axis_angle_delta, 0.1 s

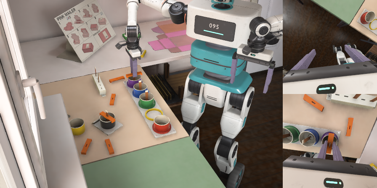R 244 -409 82, 0 0 -100, -60 -80 0, 21. L 358 257 298, 0 0 -100, 0 -100 0, 128. Base. Camera 1559 535 1079, -67 -46 -58, -55 84 -3

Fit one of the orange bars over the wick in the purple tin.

right position: 0.0 0.0 -0.5; rotation: 0.07 -0.73 -0.68 0.1; gripper: 1.2
base: 0.0 0.0 0.0
